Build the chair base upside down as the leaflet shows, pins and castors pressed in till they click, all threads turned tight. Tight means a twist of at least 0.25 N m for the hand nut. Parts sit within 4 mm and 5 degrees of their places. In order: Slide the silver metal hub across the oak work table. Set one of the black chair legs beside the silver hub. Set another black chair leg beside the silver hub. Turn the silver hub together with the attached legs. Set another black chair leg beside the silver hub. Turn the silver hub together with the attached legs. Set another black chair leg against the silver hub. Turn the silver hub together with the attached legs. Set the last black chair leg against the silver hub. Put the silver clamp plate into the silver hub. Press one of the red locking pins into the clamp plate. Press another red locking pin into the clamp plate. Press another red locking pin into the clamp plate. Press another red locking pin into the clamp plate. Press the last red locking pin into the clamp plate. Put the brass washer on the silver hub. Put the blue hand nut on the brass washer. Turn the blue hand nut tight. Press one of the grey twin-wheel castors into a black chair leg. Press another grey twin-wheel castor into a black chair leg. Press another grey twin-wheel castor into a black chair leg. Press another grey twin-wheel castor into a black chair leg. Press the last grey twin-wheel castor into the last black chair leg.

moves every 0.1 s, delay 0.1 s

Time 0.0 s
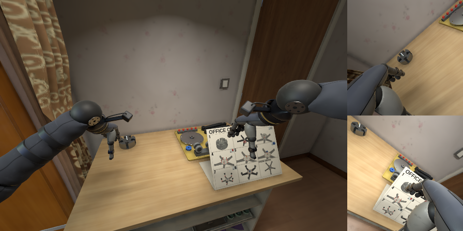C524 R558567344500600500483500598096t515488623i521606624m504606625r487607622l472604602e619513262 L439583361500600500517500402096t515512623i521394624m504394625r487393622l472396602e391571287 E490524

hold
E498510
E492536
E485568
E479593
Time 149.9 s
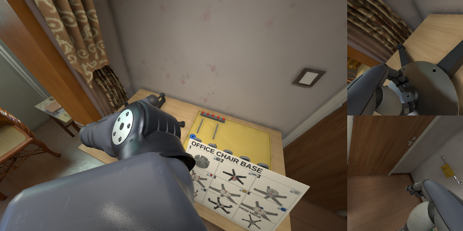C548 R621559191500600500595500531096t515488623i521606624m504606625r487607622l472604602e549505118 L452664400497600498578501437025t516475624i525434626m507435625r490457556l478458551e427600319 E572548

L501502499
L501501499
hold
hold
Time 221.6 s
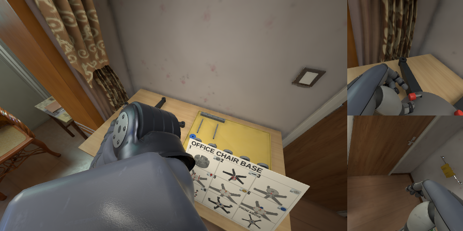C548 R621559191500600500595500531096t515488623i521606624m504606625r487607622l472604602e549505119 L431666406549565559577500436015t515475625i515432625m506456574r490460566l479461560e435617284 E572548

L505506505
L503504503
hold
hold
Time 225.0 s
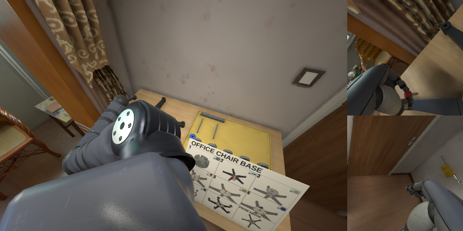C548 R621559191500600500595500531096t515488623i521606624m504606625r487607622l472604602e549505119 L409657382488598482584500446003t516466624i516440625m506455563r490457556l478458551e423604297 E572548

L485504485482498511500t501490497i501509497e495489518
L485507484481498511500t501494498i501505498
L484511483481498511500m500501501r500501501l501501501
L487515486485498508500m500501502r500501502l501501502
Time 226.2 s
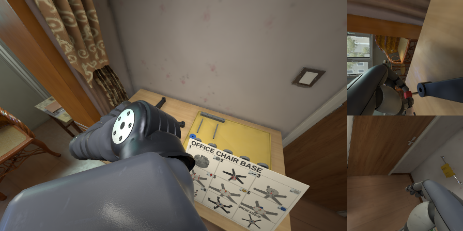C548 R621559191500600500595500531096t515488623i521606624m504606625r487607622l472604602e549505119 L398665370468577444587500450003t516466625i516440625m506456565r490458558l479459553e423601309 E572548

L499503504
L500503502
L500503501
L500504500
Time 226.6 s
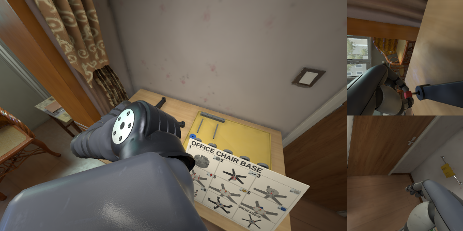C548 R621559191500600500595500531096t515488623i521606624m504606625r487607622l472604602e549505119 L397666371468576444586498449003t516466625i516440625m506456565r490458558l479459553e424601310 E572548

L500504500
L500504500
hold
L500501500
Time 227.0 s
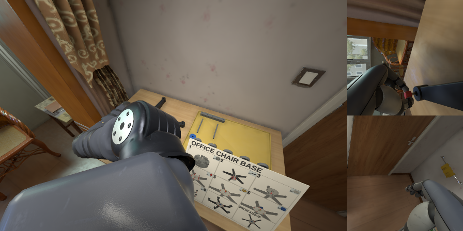C548 R621559191500600500595500531096t515488623i521606624m504606625r487607622l472604602e549505119 L397668371468577444586498449003t516466625i516440625m506456565r490458558l479459553e424602310 E572548

hold
hold
L500503499
L501506499500501501500
L500507499
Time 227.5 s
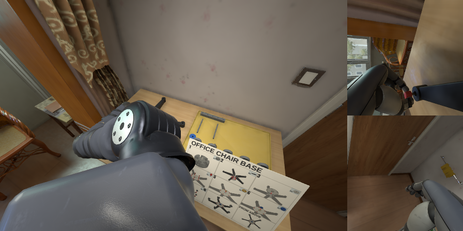C548 R621559191500600500595500531096t515488623i521606624m504606625r487607622l472604602e549505119 L397669371468576444586499448003t516466625i516440625m506456565r490458558l479459553e425603310 E572548

L500506500
L500505500
L501503500
hold
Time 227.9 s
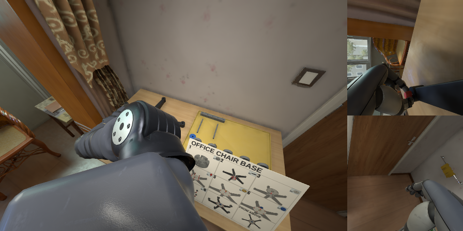C548 R621559191500600500595500531096t515488623i521606624m504606625r487607622l472604602e549505119 L397671371467576444585499448003t516466625i516440625m506456565r490458558l479459553e425603310 E572548

hold
Lt500496499i500505499m500500501r500500501
Lt500499500i500502500r500500501
Lt500501500i500499500m500500499r500500499
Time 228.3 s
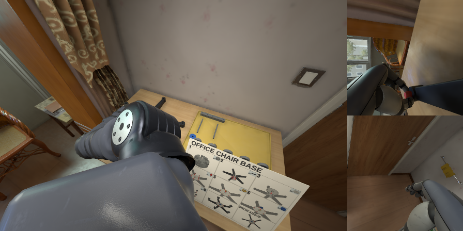C548 R621559191500600500595500531096t515488623i521606624m504606625r487607622l472604602e549505119 L397672371467576444585499448004t516467625i515439625m506456565r490458559l479459553e426603310 E572548

Lt500502500i500498500m500500499r500500499
Lt500503500i500496500
Lt500504500i500495500
Lt500506500i500492500m500502503r500500502l500501502
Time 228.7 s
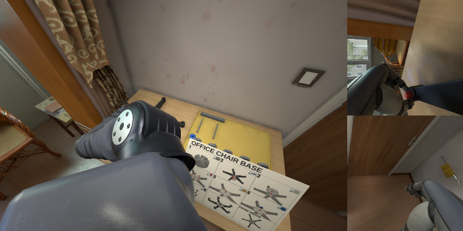C548 R621559191500600500595500531096t515488623i521606624m504606625r487607622l472604602e549505119 L397672371467576444586499448008t516469625i516437625m507456564r490458558l479459553e426603310 E572548

Li499493500m500501507l500500503
Lt499503500i499498500m500501507r500502506l500501503
Lm500499506l500500503
L500498500i500502500m500500502r500501504
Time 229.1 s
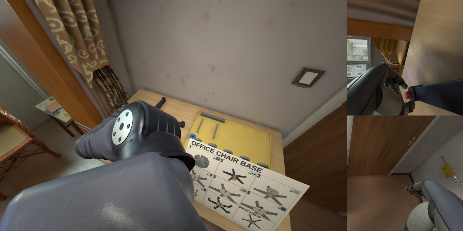C548 R621559191500600500595500531096t515488623i521606624m504606625r487607622l472604602e549505119 L397672371467576444586499448015t515474625i515430625m507458571r490459562l478460556e426603310 E572548

L500486500m500499502r500500502l500500502
L500474499502500498500m500499502r500500502
L499477498511504492500l500500501
L498487496521508486500l500500501e490502449
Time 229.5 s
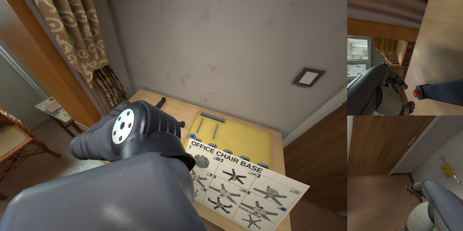C548 R621559191500600500595500531096t515488623i521606624m504606625r487607622l472604602e549505118 L398665371469579447585499447016t515475625i515432625m507457574r490460565l478460558e423601308 E572548

L497492494525509483500e496506439
L497493494526509482500
L496494495525509481500l501501501
L496496495523509481500
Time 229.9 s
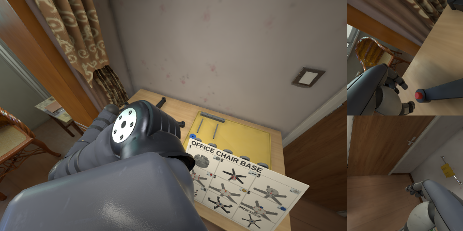C548 R621559191500600500595500531096t515488623i521606624m504606625r487607622l472604602e549505119 L397662371486597482577499436016t515475625i515432625m507456574r490460566l478460559e420602286 E572548

L496498497515506488500
hold
hold
hold
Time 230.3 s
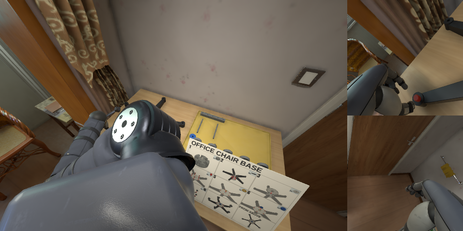C548 R621559191500600500595500531096t515488623i521606624m504606625r487607622l472604602e549505119 L397661370500600500572500431016t515475625i515432625m507456574r490460566l479461560e421601273 E572548

hold
hold
Lt500504500i500494501m499500504
Lt500515501i501484502m499496521
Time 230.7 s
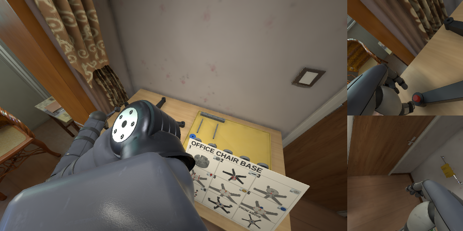C548 R621559191500600500595500531096t515488623i521606624m504606625r487607622l472604602e549505119 L396661370500600500572500431016t515475625i515432625m507456574r490460566l479461560e421601273 E572548

Lt500528501i504472501m497475543
Lt500531498i508470498m499452545
Lt500523496i506479496m500444528
Li505490497m503465508
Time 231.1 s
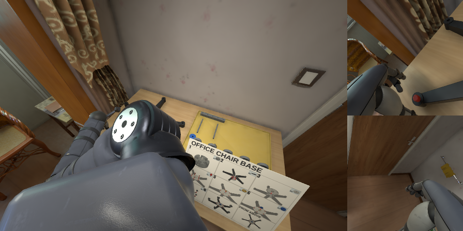C548 R621559191500600500595500531096t515488623i521606624m504606625r487607622l472604602e549505119 L396661370500600499572500431078t515505625i521400626m504424623r490460566l479461560e421601273 E572548

Lt500505499m502480500
hold
hold
hold
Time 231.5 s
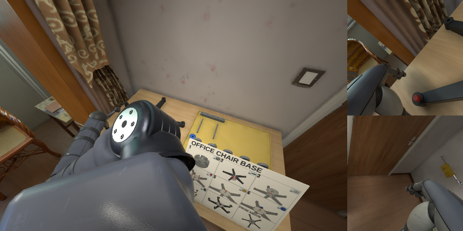C548 R621559191500600500595500531096t515488623i521606624m504606625r487607622l472604602e549505119 L397661370500600500572500431096t515512623i523398625m506394625r490460566l479461560e421601273 E572548

L501502500501500500500t500492501i500502500m500504500
L501504499t500484501i500510500m500512500
L501506499t500485501m500512500
L500508500t500487500m500512500
L500509500t500487500i501507499m500512500
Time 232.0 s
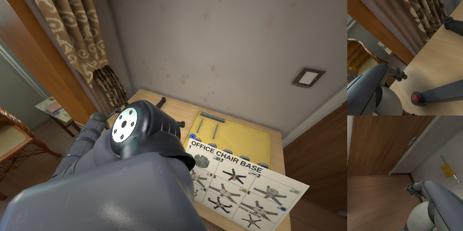C548 R621559191500600500595500531096t515488623i521606624m504606625r487607622l472604602e549505119 L397663370500600500572500431078t515498624i523408626m506404625r490460566l479461560e422602273 E572548

L500508500t500486500i500510500m500512500
L500508500t500486500i500511500m500512500
L500508500t500490500i500511500m500512500
L500507500t500492500i500512500m500512500
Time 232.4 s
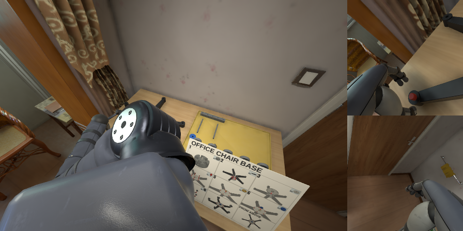C548 R621559191500600500595500531096t515488623i521606624m504606625r487607622l472604602e549505119 L397667370500600500572500431047t515481624i523419626m506420625r490460566l479461560e423604273 E572548

L500506500t500499500i500511500m500505500
L500506500t500498500i500506500m500505500
L500505500t500500499i500501500m500502500
L500504500t500494499i500502499m500504499r500500499l500500499
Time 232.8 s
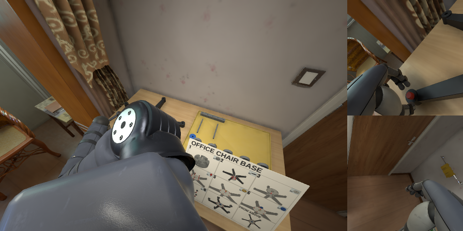C548 R621559191500600500595500531096t515488623i521606624m504606625r487607622l472604602e549505119 L397669370500600500572500431033t515477624i524430626m506428625r490460566l479461560e424605274 E572548

Lt500500499i500502500m500501500r499500500l500500499
L500501500t500496499i500504499m500502499r500500499
Lt500501501i500501500m500501500r500500501l500500501
Lt500498501m500502500r500499500l501500500
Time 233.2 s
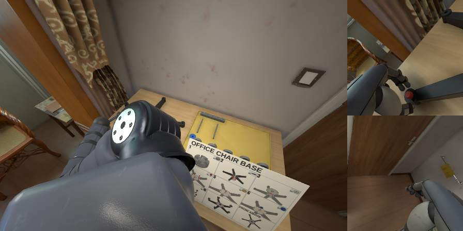C548 R621559191500600500595500531096t515488623i521606624m504606625r487607622l472604602e549505119 L397671370500600500572500431026t515474623i524433625m506432625r490460565l479461559e424605274 E572548

Lt501493499i500502499m500504499r500499498l500499498
Lt500498500i500503500m500503500r500499500l500500501
Lt500497501m500504501r500500501l500500501
Lt499499501i500502501m500503501
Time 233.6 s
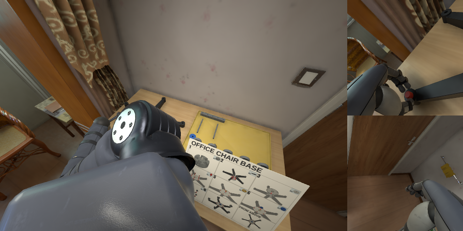C548 R621559191500600500595500531096t515488623i521606624m504606625r487607622l472604602e549505119 L397671370500600500572500431020t516470624i524435625m506435625r490459565l479461559e424605274 E572548

Lt500497500i500503500m500504500
Lt500495500i500504500m500505500
Li500504500m500505500
Lt500496500i500504500m500505500
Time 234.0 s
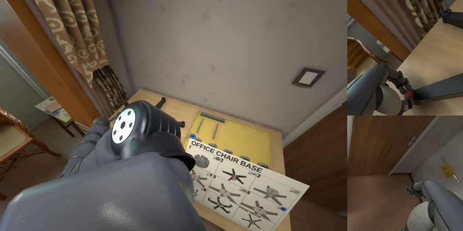C548 R621559191500600500595500531096t515488623i521606624m504606625r487607622l472604602e549505119 L397671370500600500572500431013t515467624i524439625m506440625r490459566l479461560e424605274 E572548

Lt499500500i500504500m500501500
Li500505500
Lt500494498i500501499m500503498
Lt501487496i499502498m500506497r500500497l500500498
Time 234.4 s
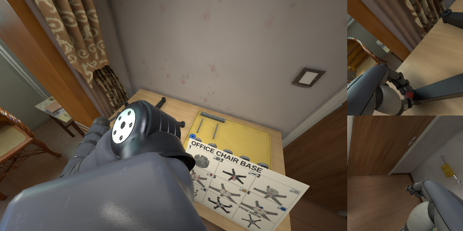C548 R621559191500600500595500531096t515488623i521606624m504606625r487607622l472604602e549505119 L397671370500600500572500431010t515467625i524442626m506442626r490459566l479461560e424605274 E572548

Lt502485495i499503498m500507497l501500497
L500498500t502487496i499505499r500500497
L500487500r500500497l501499497
L502475503i499506498r500500497
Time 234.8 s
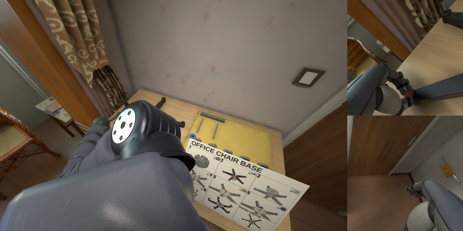C548 R621559191500600500595500531096t515488623i521606624m504606625r487607622l472604602e549505119 L397669370500600500572500431008t516464624i524441625m506442625r490460563l479460556e424604273 E572548

L511467513r500500497l500500498
L523467525500499499500t501487496r500500497l500500498e492494520
L533476536i498506498m499507497l500500498
L538487542499498500500t501486496i498507498m499508497r500499497l500499498
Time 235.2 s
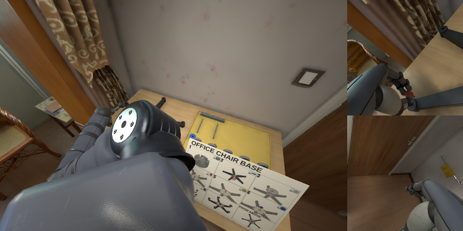C548 R621559191500600500595500531096t515488623i521606624m504606625r487607622l472604602e549505119 L403657377500600501573500432008t515464624i524441625m506442625r490460559l479460554e421602277 E572548

L541495545l500499498
L541498545m500507497
L541500545500499500500t501486495r499499499l500499499
L540502543500498500500e518507549
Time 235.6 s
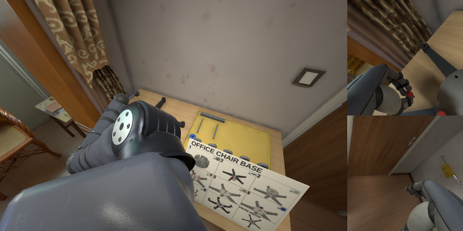C548 R621559191500600500595500531096t515488623i521606624m504606625r487607622l472604602e549505118 L421655396500600500574500433007t515464624i523441625m506443625r490459557l479459552e425607296 E572548

L537505540e519504545
L532508535500499501500r500499499l500500499e520504538
L522512524e517504526
L513515513
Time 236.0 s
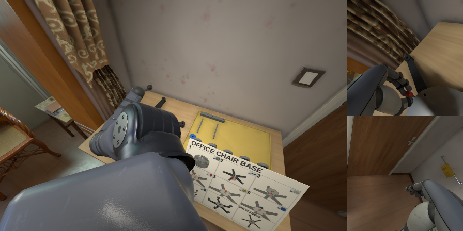C548 R621559191500600500595500531096t515488623i521606624m504606625r487607622l472604602e549505118 L436657412500600500575500434007t515464624i523441625m506443625r490458556l478458551e433609315 E572548

L505511505t501484494i499508497m500508496
hold
hold
hold
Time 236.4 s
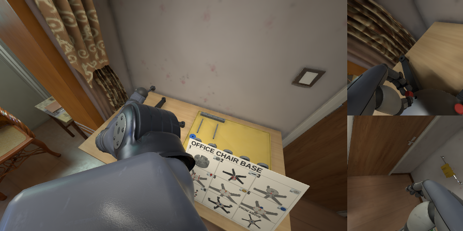C548 R621559191500600500595500531096t515488623i521606624m504606625r487607622l472604602e549505119 L438661414500600500575500434007t515464624i524441625m507443625r490457556l478458551e437610319 E572548

L501501500499500501500
L502502501497500502500
L502503502497501503500
L501504501497501503500
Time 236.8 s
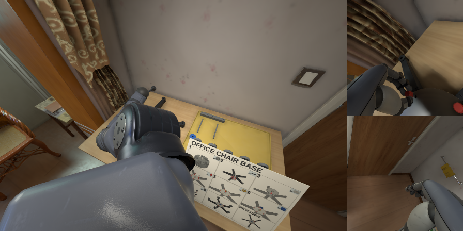C548 R621559191500600500595500531096t515488623i521606624m504606625r487607622l472604602e549505119 L438662414497600497575500434007t515464624i524441625m507443625r490457556l478458551e437610321 E572548

L500503500
L500502500
L499502499
L499502499
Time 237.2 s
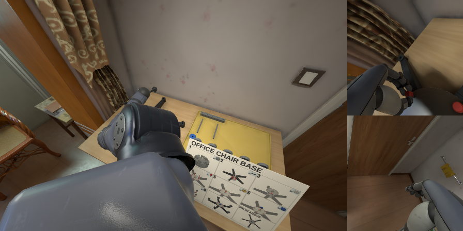C548 R621559191500600500595500531096t515488623i521606624m504606625r487607622l472604602e549505119 L438663414495600495575500434007t515464624i524441625m507443625r490457556l478458551e438610322 E572548

L499502499500500499500
L500503499501500499500
L499503499502499498500
L499503499503500497500
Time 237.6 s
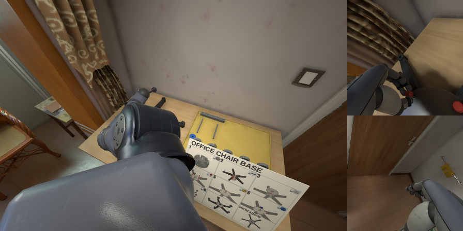C548 R621559191500600500595500531096t515488623i521606624m504606625r487607622l472604602e549505119 L438664414496600496575500434007t515464624i524441625m507443625r490457556l478458551e438610321 E572548

L499503499502500498500
hold
hold
hold
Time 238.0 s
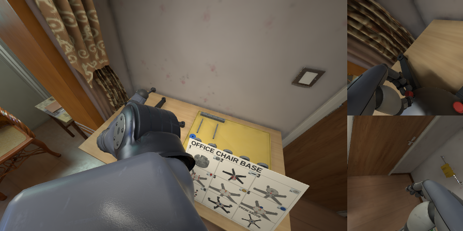C548 R621559191500600500595500531096t515488623i521606624m504606625r487607622l472604602e549505119 L438664414499600499575500434007t515464624i524442625m507443625r490457556l478458551e437611320 E572548

L499503498503500497500t503478492i498511496m499511495
L498503497505501495500t503476490i497512495m499512494
L497503497506501494500
L497503497507500494500
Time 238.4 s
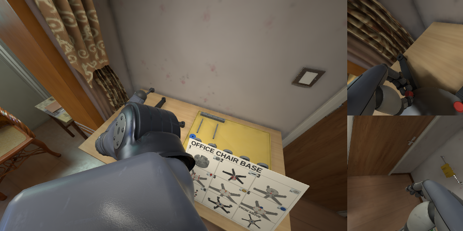C548 R621559191500600500595500531096t515488623i521606624m504606625r487607622l472604602e549505119 L437664414503600504575500433007t516464624i524442625m507443625r490457556l478458551e437611317 E572548

L498503497506500494500
hold
L501503501498500501500
L503503503494500505500
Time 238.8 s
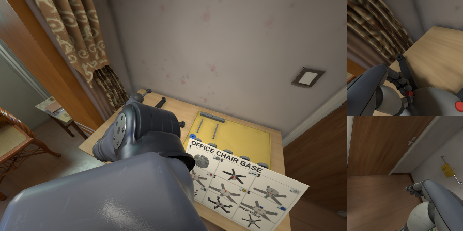C548 R621559191500600500595500531096t515488623i521606624m504606625r487607622l472604602e549505119 L437664413509599510574500433007t516464624i523441625m507443625r490457556l478458551e436613312 E572548

L504504504492500507500
L503504504493500506500
L502502502496500504500
hold
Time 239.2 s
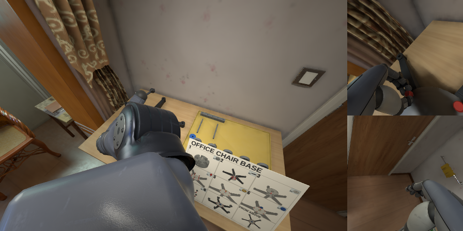C548 R621559191500600500595500531096t515488623i521606624m504606625r487607622l472604602e549505119 L438665414501600501575500433007t516464624i523441625m507443625r490457556l478458551e437612317 E572548

hold
hold
L500503501499500500500t503475489i498514494m499514493
L500505501t503473488i498515494
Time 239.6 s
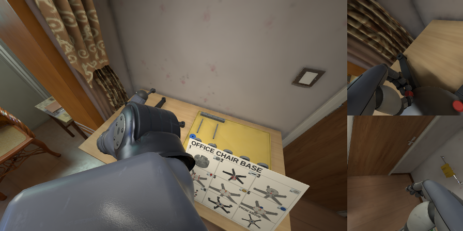C548 R621559191500600500595500531096t515488623i521606624m504606625r487607622l472604602e549505119 L438665414500600500575500433007t516464624i523441625m507443625r490457556l478458551e438611318 E572548

L500511500t503472487m498515492
L500516500m498515492
L500516500
L499512500m501511495
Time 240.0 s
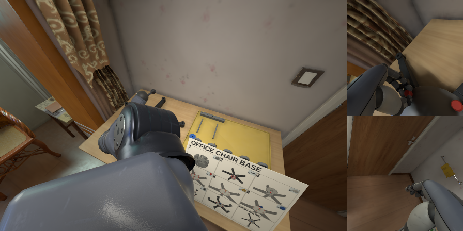C548 R621559191500600500595500531096t515488623i521606624m504606625r487607622l472604602e549505120 L438668415500600500574500433004t515462623i525442625m505445624r490457556l478458551e438612320 E572548

L499503501e497498500
L499498501t504472487i496513495m500512494
L499498502
L499498501
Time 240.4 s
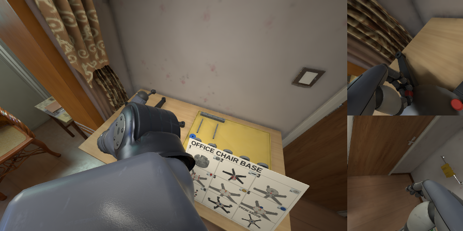C548 R621559191500600500595500531096t515488623i521606624m504606625r487607622l472604602e549505119 L438667414500600499574500433004t515463623i525442625m505445625r490457556l478458551e438611319 E572548

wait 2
Lt503479491i497510496m501509494
Lt501493498i499504499m500503499
Lt500501500i500499500m500499500
Lt500502500i500498500m499498500
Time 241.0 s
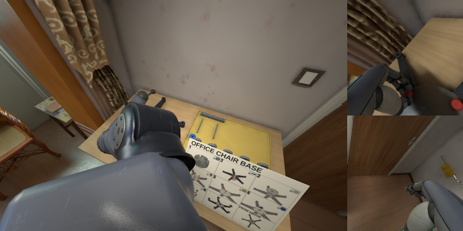C548 R621559191500600500595500531096t515488623i521606624m504606625r487607622l472604602e549505119 L438667414500600499574500433006t515463624i525441625m505445625r490457556l478458551e438611319 E572548

Lt500503500i500497500m500497500
Lt500503500i500496500m500496500
Lt500512500i500488500m500486500r500500503l500501504
Lt500514500i499489500m501485500r500501504l500501503
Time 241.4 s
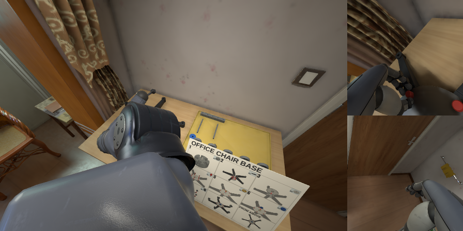C548 R621559191500600500595500531096t515488623i521606624m504606625r487607622l472604602e549505119 L438667414500600499575500433014t515468624i525437625m505441625r490457556l478458551e438611319 E572548

Lt500510500r500502507l501502506
Li499497500r500501504l500500503
Lm501499500r500499504l500499503
Lr500500502l500500502
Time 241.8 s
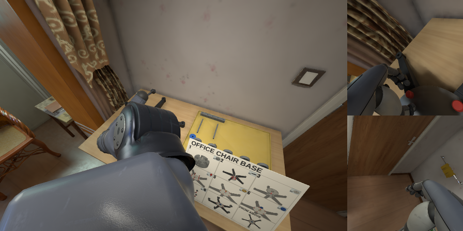C548 R621559191500600500595500531096t515488623i521606624m504606625r487607622l472604602e549505119 L438667414500600499575500433037t515479624i524427625m506427625r490459562l478460556e438611319 E572548

L501498500r500500502
L505485498500502500500
L513473494500506500500r500501501l501500501
L531474484500516500500r500501501l501500501
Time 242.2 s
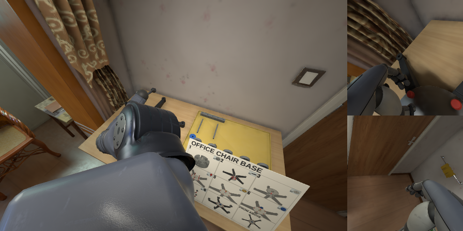C548 R621559191500600500595500531096t515488623i521606624m504606625r487607622l472604602e549505118 L439663413500600500573500432038t515480624i524427625m506427625r490459565l478460558e437611318 E572548

L546482476500526500500e484496479
L553491472500531500500r500500501l500501501e484494479
L553496473500532499500
L551499475499532499500
